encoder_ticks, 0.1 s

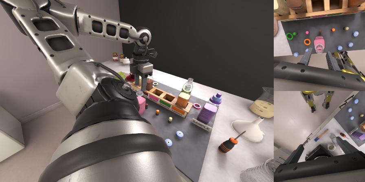R joints 137 26 -96 97 -47 100 -108, 340 -72 380, 0 0 -100, 0 100 0, 110. L joints 49 136 -52 131 -64 77 15, 188 451 207, 0 0 -100, 23 -97 0, 48. Torso joints 475. Base. Head 74 37. Camera 64 84 463, 22 77 -60, 96 -28 0
3601,2346,957,3152,1517,3181,824,110,2600,3597,1461,3535,1322,2920,2219,48,475,0,0,2048,2887,2466

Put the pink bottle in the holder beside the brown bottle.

3601,2347,957,3153,1517,3180,824,110,2599,3595,1456,3538,1317,2914,2220,47,475,0,0,2048,2886,2466
